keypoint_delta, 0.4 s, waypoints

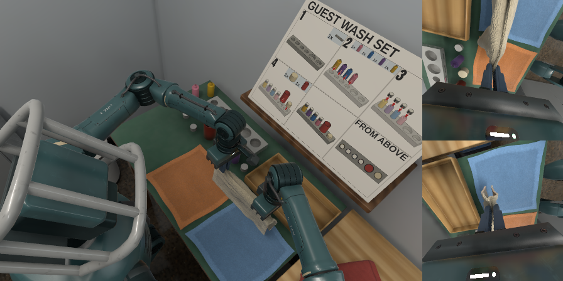R 182 758 301, -1 100 0, -79 -1 -62, 6. L 68 758 446, 0 100 0, -79 0 -61, 5. Base. Camera 939, 3 81 59, 100 -4 0

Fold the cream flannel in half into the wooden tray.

R504500493506499505513501511 L504500493514501512506499505 B500500500
